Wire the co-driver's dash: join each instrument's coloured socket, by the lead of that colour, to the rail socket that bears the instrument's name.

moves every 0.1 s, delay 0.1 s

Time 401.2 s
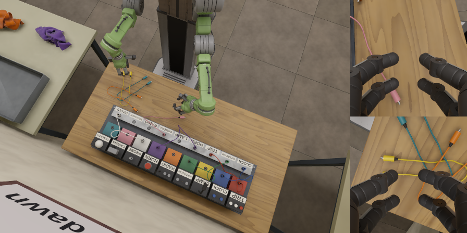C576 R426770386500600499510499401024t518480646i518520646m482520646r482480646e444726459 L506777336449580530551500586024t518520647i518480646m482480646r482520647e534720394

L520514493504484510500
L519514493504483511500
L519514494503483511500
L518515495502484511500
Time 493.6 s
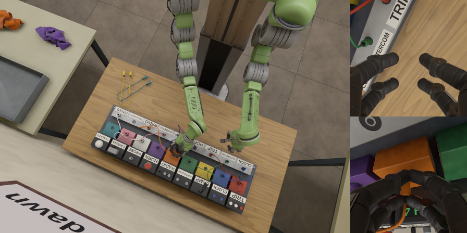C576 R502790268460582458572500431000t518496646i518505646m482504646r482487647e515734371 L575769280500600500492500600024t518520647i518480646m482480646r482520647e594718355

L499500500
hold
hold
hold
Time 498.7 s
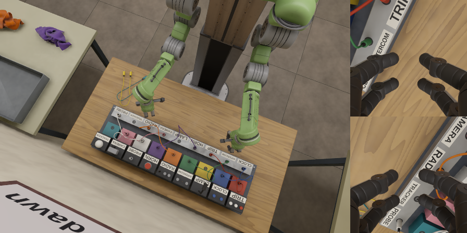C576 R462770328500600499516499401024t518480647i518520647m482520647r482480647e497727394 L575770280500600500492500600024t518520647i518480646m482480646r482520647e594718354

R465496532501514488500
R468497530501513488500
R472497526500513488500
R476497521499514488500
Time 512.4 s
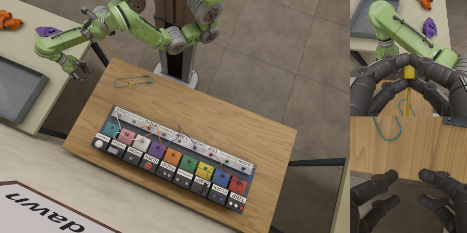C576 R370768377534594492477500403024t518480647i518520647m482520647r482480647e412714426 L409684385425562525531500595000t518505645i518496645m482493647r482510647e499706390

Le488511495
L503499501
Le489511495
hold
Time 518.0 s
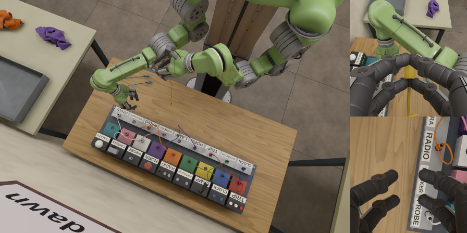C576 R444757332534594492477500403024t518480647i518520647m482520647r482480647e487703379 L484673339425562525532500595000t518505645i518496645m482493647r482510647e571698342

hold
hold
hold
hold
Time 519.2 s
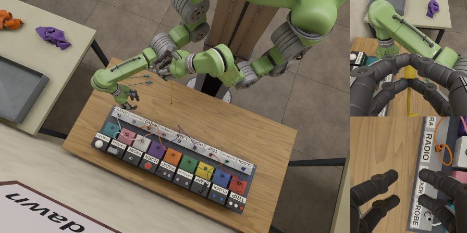C576 R444757331534594492477500403024t518480647i518520647m482520647r482480647e487703379 L484673339425562525532500595000t518505645i518496645m482493647r482510647e571697342

hold
hold
hold
hold
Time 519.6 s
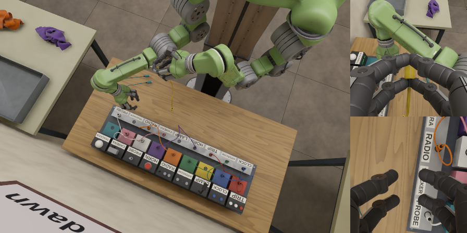C576 R444757331534594492477500403024t518480647i518520647m482520647r482480647e488703379 L484673339425562525532500595000t518505645i518496645m482493647r482510647e571697342

L500507507500501500500
Re499499500 L499516514500503500500e500514505
L502527518499505499500
L507534517498507497500
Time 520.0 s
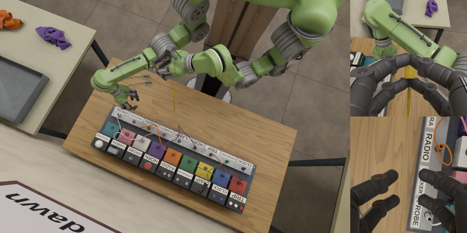C576 R444757331534594492477500403024t518480647i518520647m482520647r482480647e487703379 L484676341426562526533500594000t518505645i518496645m482493647r482510647e571700343

L517539510497508493500
L526542502496508490500
L533542495495508489500
L535541491494508488500
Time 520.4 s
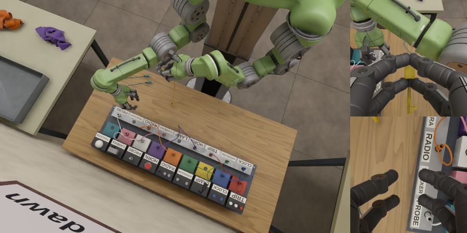C576 R444757331534594492477500403024t518480647i518520647m482520647r482480647e488703379 L489692346434569531543500590000t518505645i518496645m482493647r482510647e578707346

L535540490493509487500e519504505
L535541490493508487500
L535542491493508488500
L536541491492508488500
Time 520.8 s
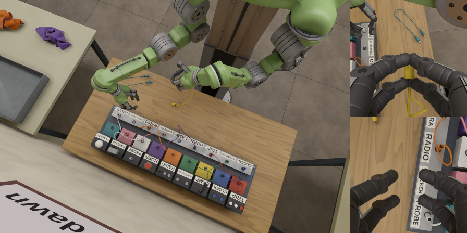C576 R444757331534594492477500403024t518480647i518520647m482520647r482480647e487703379 L504709342450581531553500585000t518505645i518496645m482493647r482510647e587709349

L536540491491508488500
L536541491491508488500
L534542490491508488500
L532543488490509488500
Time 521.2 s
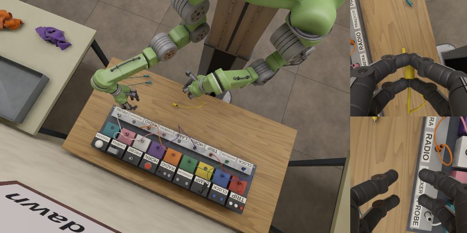C576 R444757331534594492477500403024t518480647i518520647m482520647r482480647e487703379 L518727338467591526562500578000t518505645i518496645m482493647r482510647e596711353

L526543485489509487500
L519541483487508486500
L509538480486508486500e495507498
L502535478485508487500
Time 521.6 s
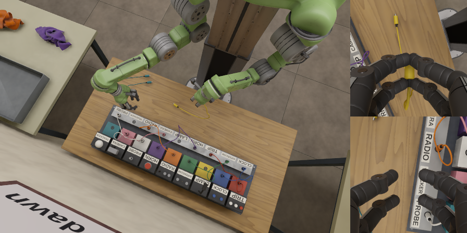C576 R444757331534594492477500403024t518480647i518520647m482520647r482480647e487703379 L530745331487598514571500570000t518505645i518496645m482493647r482510647e600716355

L494531476485507488500e482508494
L488528474485506488500
L481524472484506489500e470505491
L475522471484506489500
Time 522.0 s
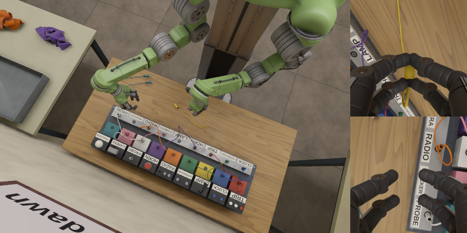C576 R444757331534594492477500403024t518480647i518520647m482520647r482480647e487703379 L528758320506600494578499562000t518505645i518496645m482493647r482510647e593719353

L471521470483506490500
L469521469483506490500
L469522468482506490500
L469522469483506491500
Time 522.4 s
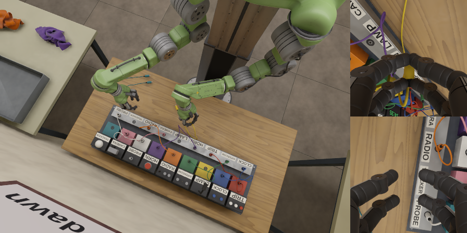C576 R444757331533594492477500403024t518480647i518520647m482520647r482480647e488703379 L518768307521594471583498556000t518505645i518496645m482493647r482510647e577722349

L472523470484506493500
L475524474486505495500
L483525481490504497500
L490524488494503499500
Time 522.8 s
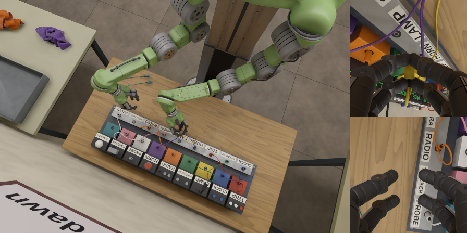C576 R444757331534594492477500403024t518480647i518520647m482520647r482480647e488702379 L506778294530582451587498550000t518505645i518496645m482493647r482510647e562723346

L496522494497501500500
L498517497
L499509499
L500503500
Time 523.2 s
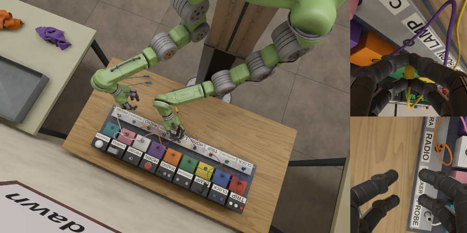C576 R444757331534594492477500403024t518480647i518520647m482520647r482480647e488702379 L503786290531578446588499548000t518505645i518496645m482493647r482510647e557722345

hold
hold
hold
hold
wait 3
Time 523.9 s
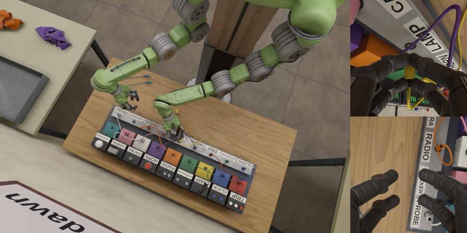C576 R444757331534594492477500403024t518480647i518520647m482520647r482480647e488702379 L503787290530578446588500548000t518505645i518496645m482493647r482510647e557722345

L502506499e497492498
L503513498
L503513498
L502510500
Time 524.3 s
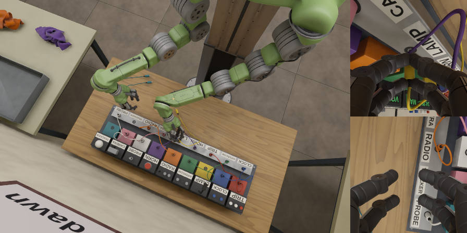C576 R444757331534594492477500403024t518480647i518520647m482520647r482480647e488702379 L503791290530578446588500548000t518505645i518496645m482493647r482510647e556720344

L501507501
L502508501
L502506501
hold
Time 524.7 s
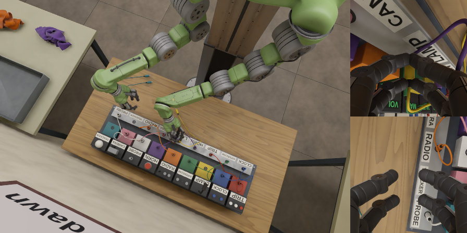C576 R444757331534594492477500403024t518480647i518520647m482520647r482480647e488702379 L503794290530578445588500548000t518505645i518496645m482493647r482510647e555720344

Li500535475r500461474
hold
hold
L502504500
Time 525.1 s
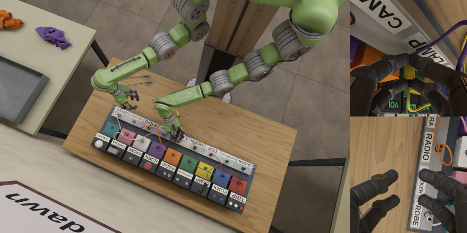C576 R444757331534594492477500403024t518480647i518520647m482520647r482480647e488702379 L503794290530578445588500548000t518505645i518496645m482493647r482510647e555720344

L502506501
L502509501
L502512501
L502513500
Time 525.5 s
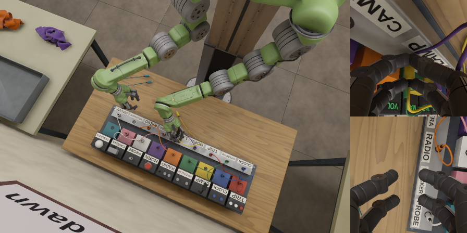C576 R445757332534594492477500403024t518480647i518520647m482520647r482480647e488702379 L503795290530578445588500548000t518505645i518496645m482493646r482510647e554720344

L502514500
hold
L502513500
L502508500
